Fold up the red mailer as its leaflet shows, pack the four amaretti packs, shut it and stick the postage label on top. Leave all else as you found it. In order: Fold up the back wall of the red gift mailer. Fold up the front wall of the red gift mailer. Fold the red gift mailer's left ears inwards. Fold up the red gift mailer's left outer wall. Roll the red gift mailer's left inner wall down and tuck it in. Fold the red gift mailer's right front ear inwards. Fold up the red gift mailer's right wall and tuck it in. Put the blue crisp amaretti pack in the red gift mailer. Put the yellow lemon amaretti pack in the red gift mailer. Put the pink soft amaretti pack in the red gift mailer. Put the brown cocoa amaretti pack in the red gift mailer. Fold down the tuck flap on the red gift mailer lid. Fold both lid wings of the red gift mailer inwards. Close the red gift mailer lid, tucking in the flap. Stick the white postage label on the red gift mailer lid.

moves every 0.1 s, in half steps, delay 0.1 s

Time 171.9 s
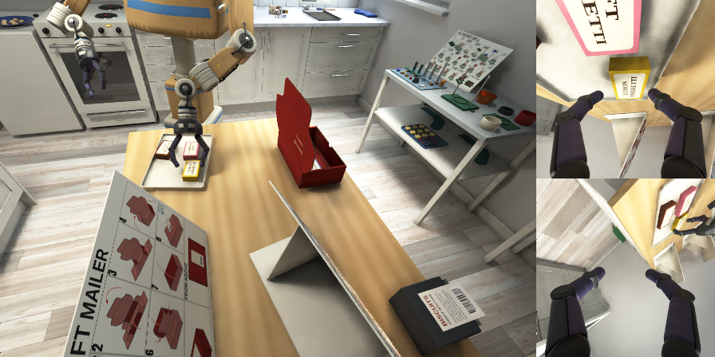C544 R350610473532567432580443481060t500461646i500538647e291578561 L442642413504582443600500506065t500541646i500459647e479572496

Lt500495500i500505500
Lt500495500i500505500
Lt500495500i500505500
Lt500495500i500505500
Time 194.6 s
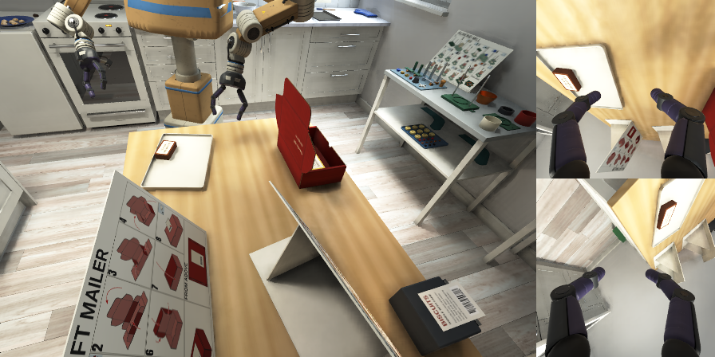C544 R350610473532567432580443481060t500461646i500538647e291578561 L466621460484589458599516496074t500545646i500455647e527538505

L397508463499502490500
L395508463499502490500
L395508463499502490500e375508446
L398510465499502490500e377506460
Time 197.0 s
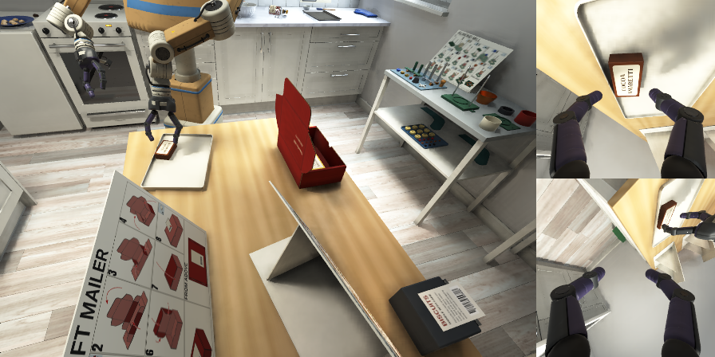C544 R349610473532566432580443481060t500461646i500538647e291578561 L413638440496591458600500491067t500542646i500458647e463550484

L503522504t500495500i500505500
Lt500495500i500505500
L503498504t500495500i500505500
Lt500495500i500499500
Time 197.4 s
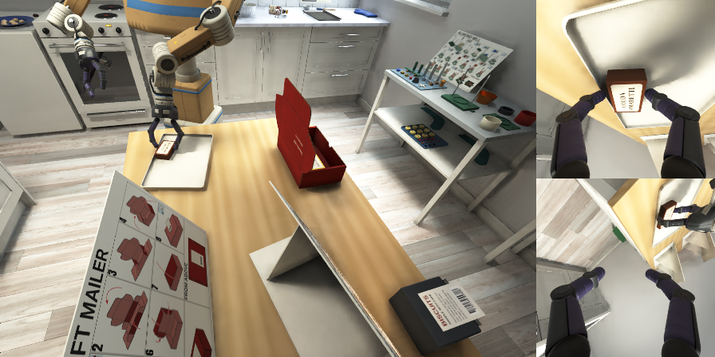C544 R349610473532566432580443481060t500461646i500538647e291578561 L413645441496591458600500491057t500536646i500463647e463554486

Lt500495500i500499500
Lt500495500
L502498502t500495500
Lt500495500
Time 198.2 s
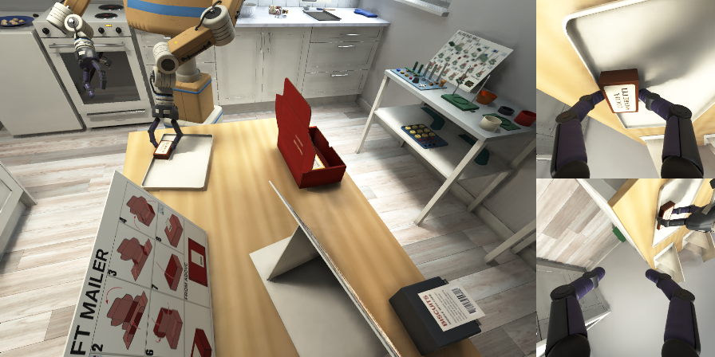C544 R349610473532566432580443481060t500461646i500538647e291578561 L414644441496591458600501491047t500526646i500462647e463554485

L548418527499498504500t500486495e568458482
L575440542499498506500t500485495i500524494e594468490
L590460551499498506500i500524495
L597470556499496506500
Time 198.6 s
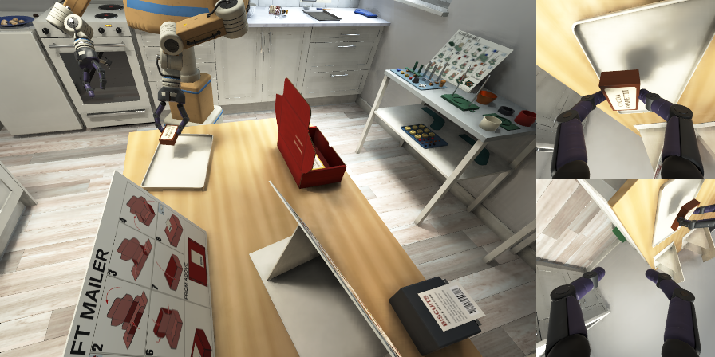C544 R349610473532566432580443481060t500461646i500538647e291578561 L423629446493590457600503491044t500526645i500465646e478546482

L597476556499496508500
L595478557499498508500
L595480557499498508500
L597482556499496508500
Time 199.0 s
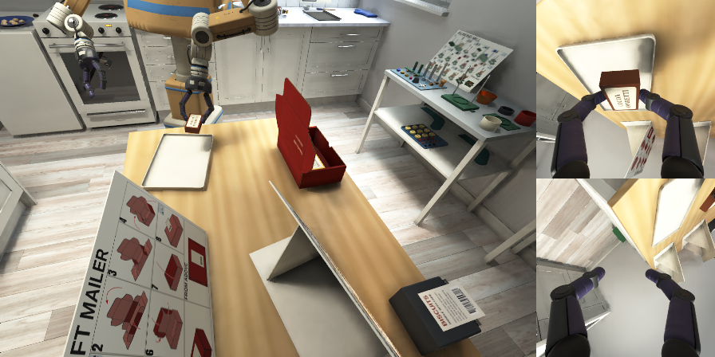C544 R350610473532566432580443481060t500461646i500538647e291578561 L443624458489589455599509493044t500526645i500465646e502544488

L597484556499496508500
L598486558499498506500
L596488559499498508500
L596486559499496508500
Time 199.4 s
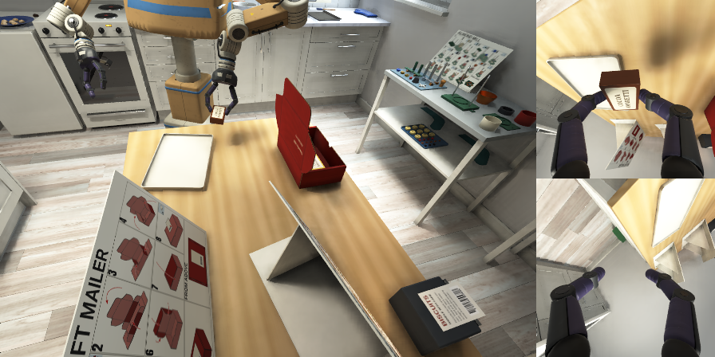C544 R350610473532566432580443481060t500461646i500538647e291578561 L464621470485588454599515495044t500526645i500465646e527540505

L595486555499496508500
L596486550499498508500
L598486546499498508500
L601486544499496506500e519438612
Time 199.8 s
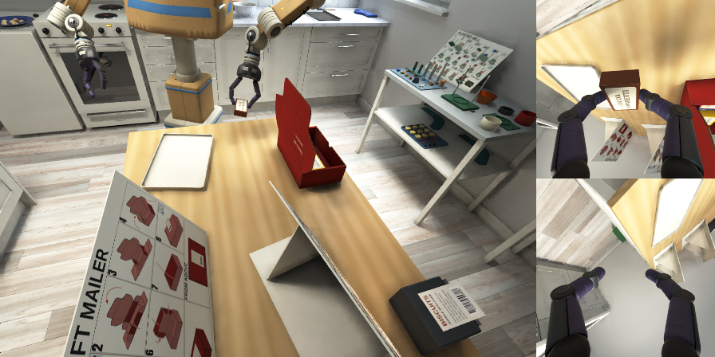C544 R350610473532567432580443481060t500461646i500538647e291578561 L485619481481587454598520498044t500526645i500465646e544529533

L603488537499494506500
L604490531499494506500
L608490516500492502500
L605492499502490500500
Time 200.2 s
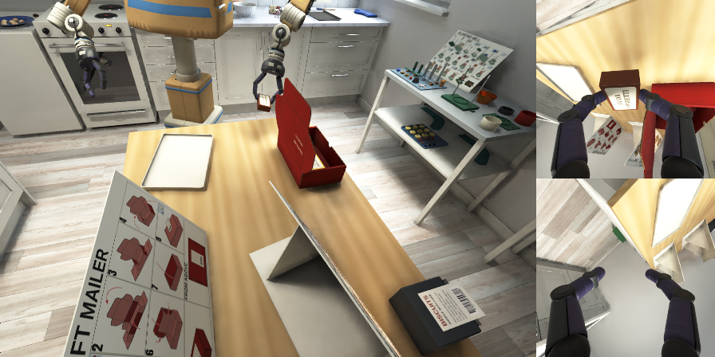C544 R350610473532567432580443481060t500461646i500538647e291578561 L507617489479585452597525502044t500526645i500465646e546516555

L595498474505488495500
L585502449505488491500
L566506424506486487500
L543508409506484483500
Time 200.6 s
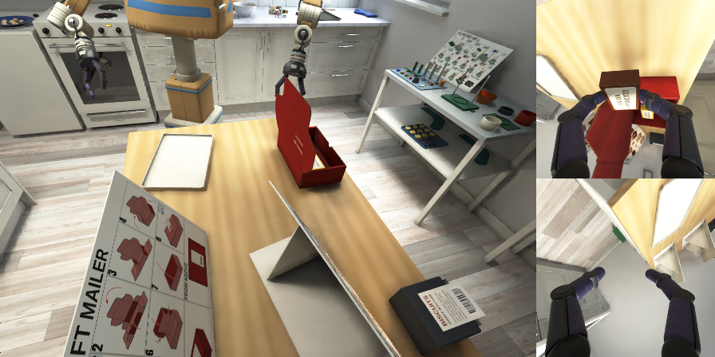C544 R350610473532567432580443481060t500461646i500538647e291578561 L529617484485587453597522510044t500526645i500465646e545514555

L530510401505484481500
L526514399505486481500
L524524401505486481500
L521538406504486483500
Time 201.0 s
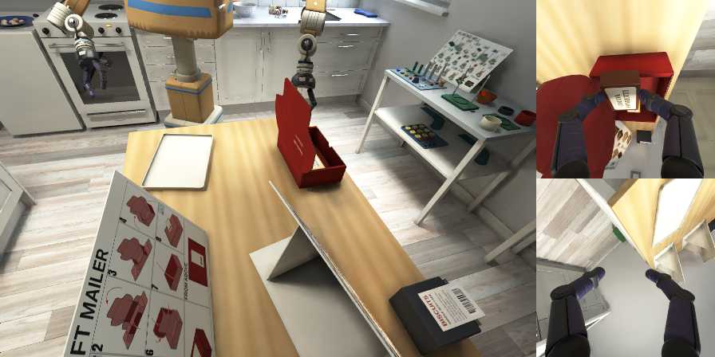C544 R350610473532567432580443481060t500461646i500538647e291578561 L538620463500590457597510521044t500526645i500465646e545524538

L513562435502490488500
L505580465501494492500
L500566488
L498540498499500496500
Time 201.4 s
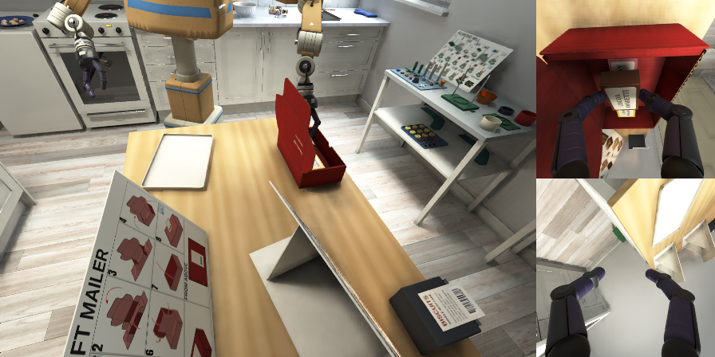C544 R350610473532567433580443481060t500461646i500538647e291578561 L542633448510591460596502528044t500526645i500465646e539536522

L496516503
L496502503
hold
hold
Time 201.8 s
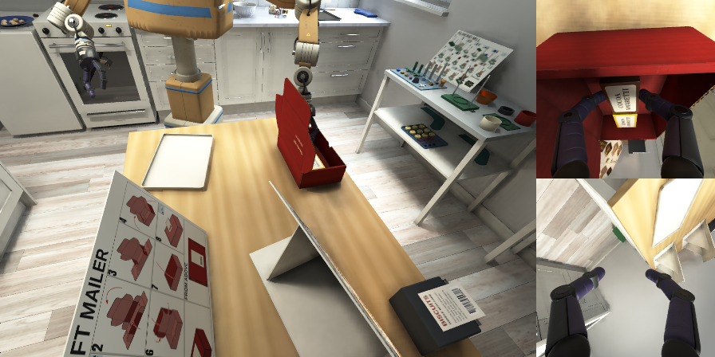C544 R350610473532567432580443481060t500461646i500538647e291578561 L542639447512591460596500528044t500526645i500465646e537540519

hold
hold
L494496503
L492496503
hold
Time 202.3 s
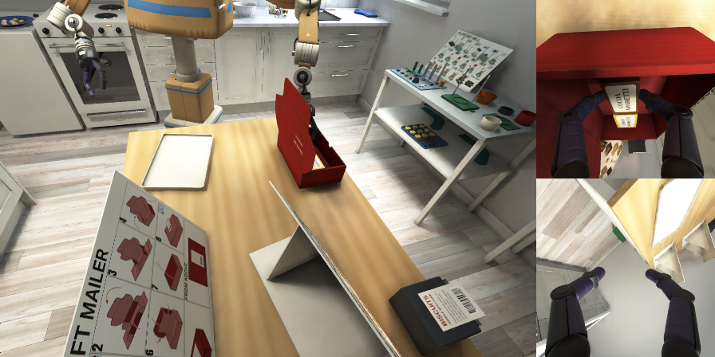C544 R350610473532567432580443481060t500461646i500538647e291578561 L542639447512591459596500528044t500526645i500465646e537540519

hold
hold
Lt500491498i500515497
Lt500498500i500503500
Lt500502500i500498500
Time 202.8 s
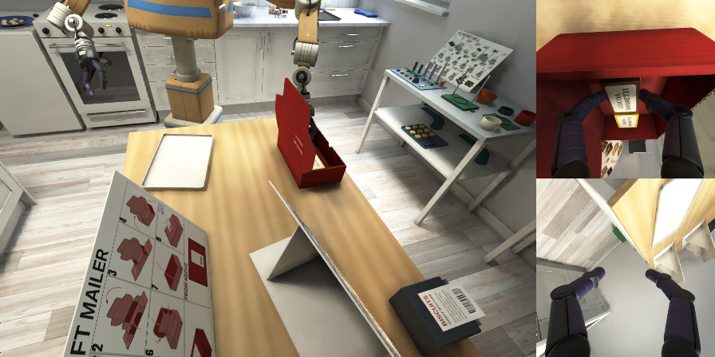C544 R350610473532567432580443481060t500461646i500538647e291578561 L542639447512591459596500528044t500526646i500465646e537540519

Lt500503500i500496500
Lt500511500i500493500
Lt500516500i500490500
Lt500512500i500495500
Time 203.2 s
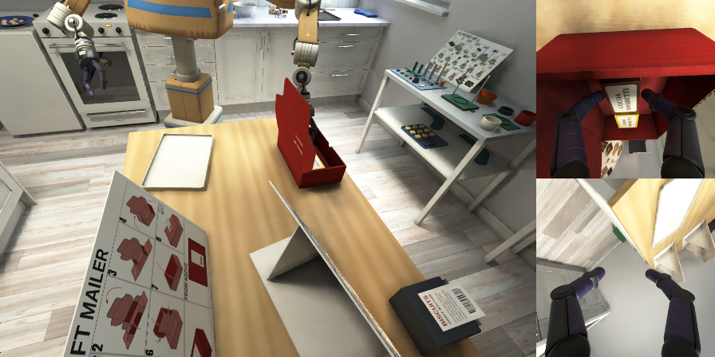C544 R350610473532567432580443481060t500461646i500538647e291578561 L542639447512591460596500528058t500534646i500460647e537540519

Lt500505500i500499500
L498494502i500502500
L498490502
L499470504
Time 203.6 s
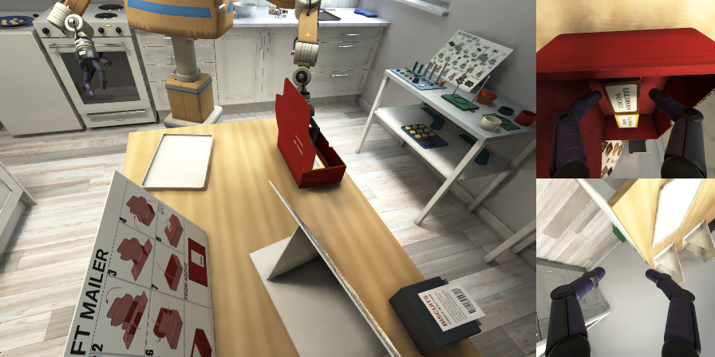C544 R350610473532567432580443481060t500461646i500538647e291578561 L542639447512591460596500528069t500543646i500457647e537540519

L499432506
L496408517503504504500
L488410542508510511500
L482430567513516516500
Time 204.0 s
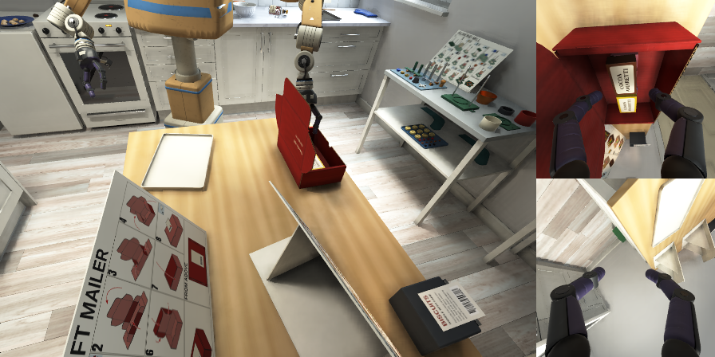C544 R350610473532567432580443481060t500461646i500538647e291578561 L541625450509591460597502526069t500543646i500457647e540533524

L478452584515520522500
L469470593516522524500
L457480589516522526500e513478547
L441486577516522526500e507492531
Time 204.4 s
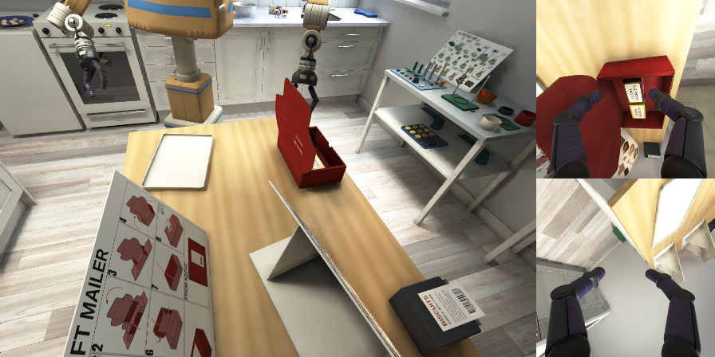C544 R350610473532567432580443481060t500461646i500538647e291578561 L535616468490595470598514513069t500543646i500457647e545524536

L420488560512520525500
L406488546509518521500
L400490533509516519500
L396492523509514517500
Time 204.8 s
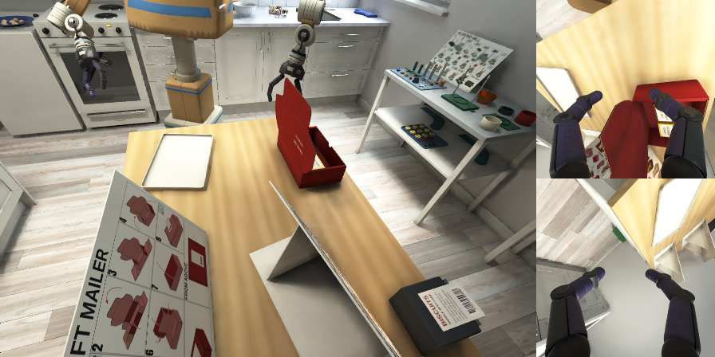C544 R350610473532567432580443481060t500461646i500538647e291578561 L517614480472594480596529501069t500543646i500457647e545522542

L395494515506512515500
L396494509504512514500
L394492506504510514500
L393492504504510514500
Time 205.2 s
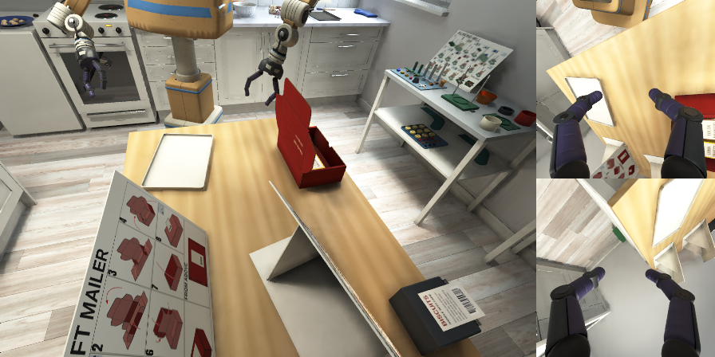C544 R350610473532567432580443481060t500461646i500538647e291578561 L494613482460591487592539494069t500543646i500457647e545524537

L393492502502508514500
L395494499502508512500
L394494497502508512500
L394492497502508512500
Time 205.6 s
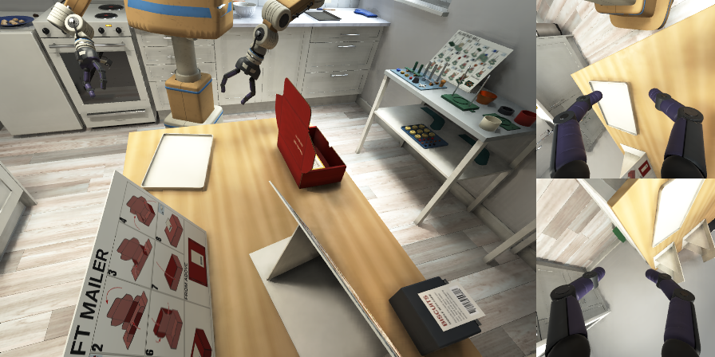C544 R350610473532567432580443481060t500461646i500538647e291578561 L471612482452587492587547489069t500543646i500457647e541530526

L394492497501508510500e462526433
L396494495501508510500
L392494496501506510500
L394494497501506510500
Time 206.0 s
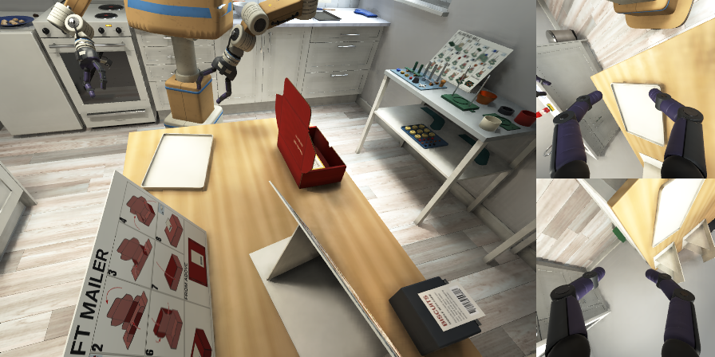C544 R350610473532567432580443481060t500461646i500538647e291578561 L448611481445583497583554485069t500543646i500457647e533536511

L394494495500506512500
L398494495500506512500
L396494497501506510500
L396494495501506510500
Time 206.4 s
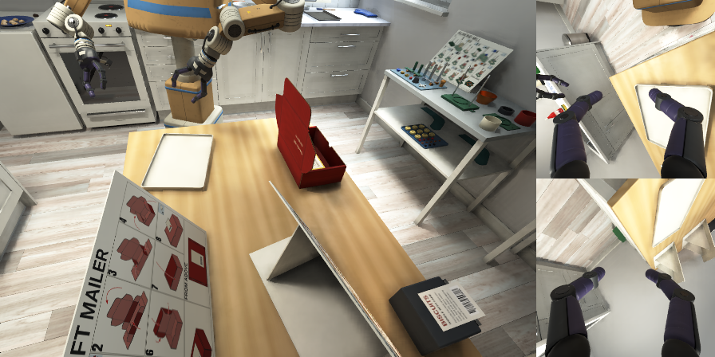C544 R350610473532567432580443481060t500461646i500538647e291578561 L424610479438579500577561482069t500543646i500457647e520543499

L394494495499506510500
L413494497499506510500e437514469
L454494501
L490496501
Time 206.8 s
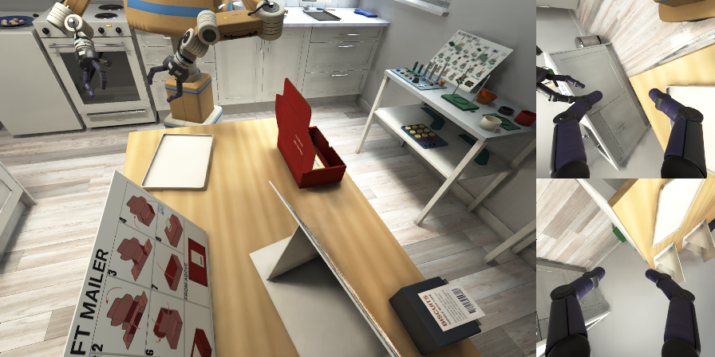C544 R349610473532567432580443481060t500461646i500538647e291578561 L404610478433574504572566479069t500543646i500457647e504548490

hold
hold
hold
hold
L504498501
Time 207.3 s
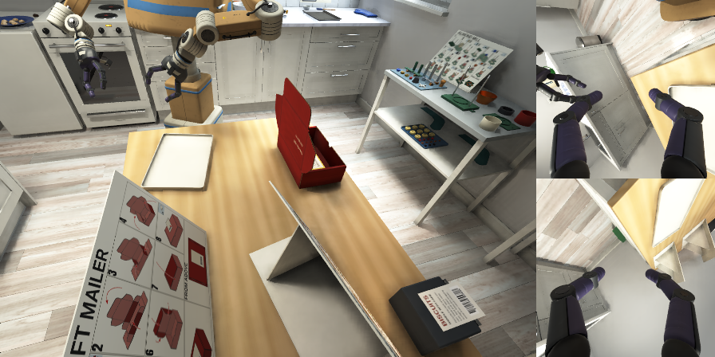C544 R350610473532567432580443481060t500461646i500538647e291578561 L404610478433574504572566479069t500543646i500457647e503548489

hold
hold
hold
hold
B498502499
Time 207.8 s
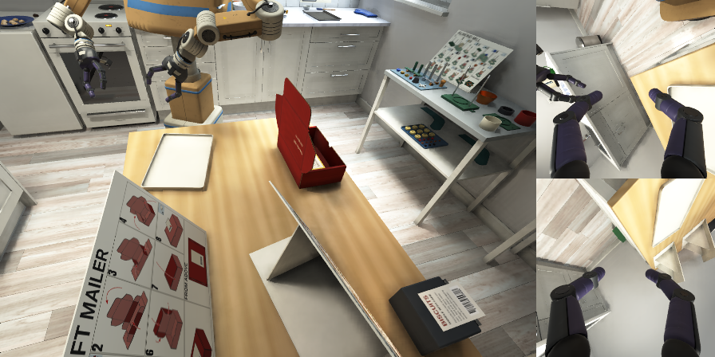C544 R350610473532567432580443481060t500461646i500538647e291578561 L404610478433574504572566479069t500543646i500457647e503548490

B495506497
B493510495
B490514494
B487517492
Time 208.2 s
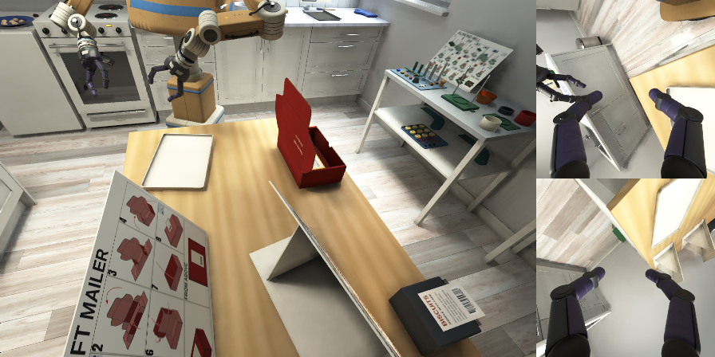C544 R352610475531566432579443480060t500461646i500538647e293578564 L406610480433574504572566478069t500543646i500457647e506548490

B485520490
B482524488
B480527487
B478530486
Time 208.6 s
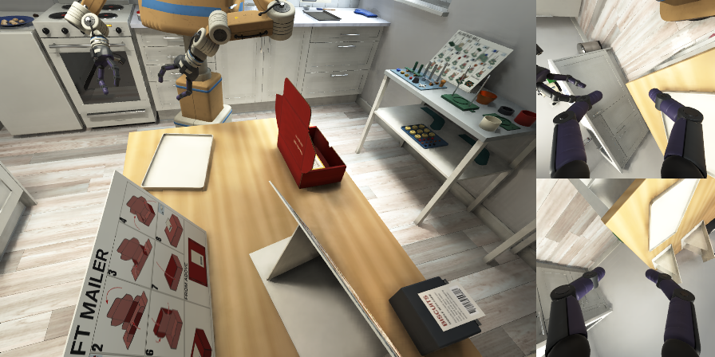C544 R360610482529566431579443478060t500461646i500538647e303578571 L414610484433574507571566476069t500543646i500457647e513548492

B475533484
B473536483
B471539482
B470541480
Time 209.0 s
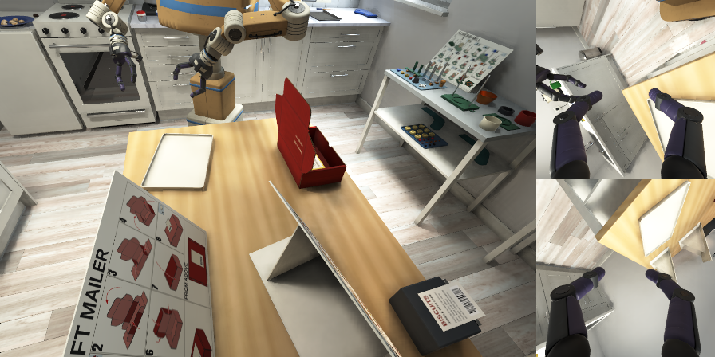C544 R372610492526566430578443474060t500461646i500538647e319578583 L427610491434574510570566472069t500543646i500457647e525548493

B468544479
B466546478
B466547478
B465549477
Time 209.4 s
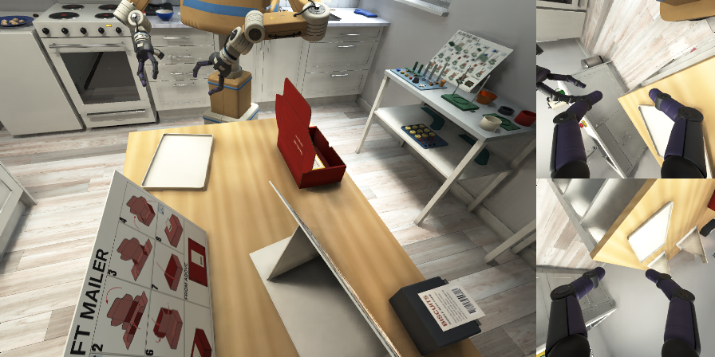C544 R389610503521566428576443469060t500461646i500538647e342578597 L444610499434574514568566468069t500543646i500457647e542548495

B463550476
B463551476
B462553475
B461553475
